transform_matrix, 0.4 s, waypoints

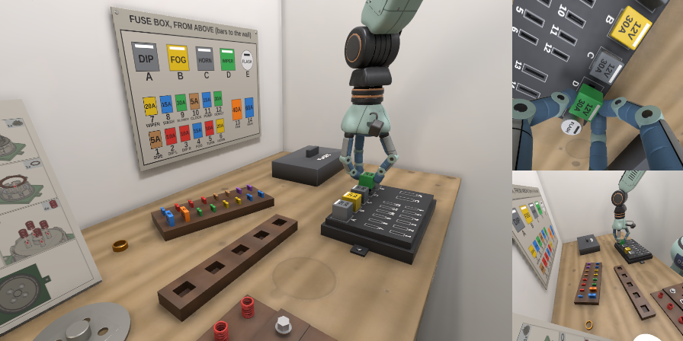R 304 -300 76, -1 0 -100, 98 -21 0, 18, tips 0 -33 147, 7 5 144, -6 5 144. Base. Camera 241 308 282, 44 -84 -31, -89 -45 -4
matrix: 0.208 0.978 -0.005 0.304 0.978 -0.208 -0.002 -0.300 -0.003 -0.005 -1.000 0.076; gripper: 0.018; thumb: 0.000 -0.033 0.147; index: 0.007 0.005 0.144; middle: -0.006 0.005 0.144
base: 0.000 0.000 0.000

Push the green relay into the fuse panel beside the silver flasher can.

matrix: 0.219 0.976 -0.020 0.304 0.976 -0.219 -0.001 -0.300 -0.005 -0.020 -1.000 0.070; gripper: 0.003; thumb: 0.000 -0.012 0.139; index: 0.006 -0.007 0.140; middle: -0.003 -0.010 0.138
base: 0.000 0.000 0.001
